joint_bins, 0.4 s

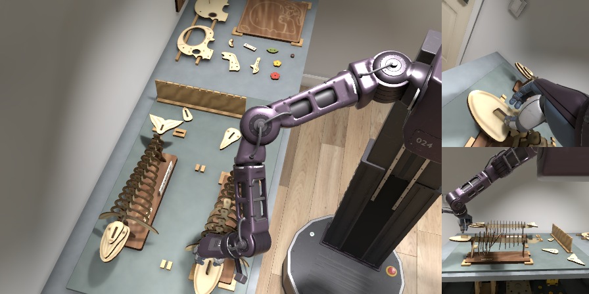R joints 75 49 -113 78 47 -74 127, 513 -388 196, 1 -5 -100, 23 -97 5, 22, tips 13 22 105, 20 57 106, 5 57 105, -8 34 56, -18 33 50. Torso joints 904. Base. Camera 862 -168 1289, -51 -27 -81, -48 88 0

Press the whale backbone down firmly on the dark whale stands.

113 117 130 108 125 139 130 69 128 128 128 128 128 128 128 128 128 128 128 128 128 128 128 128 128 128 128
